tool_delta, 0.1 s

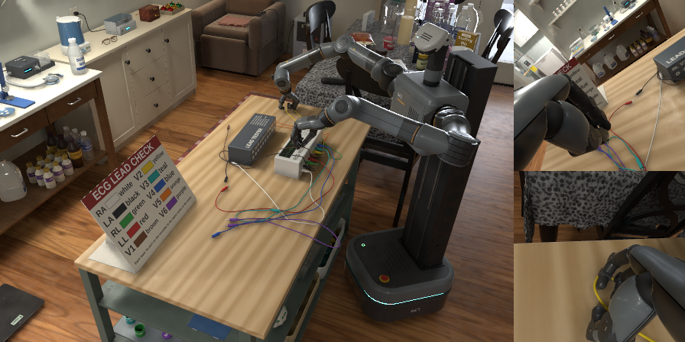R 150 1126 2196, -28 96 7, 88 23 42, 11, tips 17 27 107, 26 66 109, 6 44 74, -13 40 67. L 153 836 1379, -18 98 7, 94 19 -30, 0, tips 16 -41 123, 24 -52 125, 6 -51 125, -13 -51 121. Base. Camera 1129, 0 57 82, 100 0 0

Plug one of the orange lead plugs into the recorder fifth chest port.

R522495508501500499501t500500500i500501501m500500500r500500500 L501499500500500500500t501498499i500501500m500501500r500500500
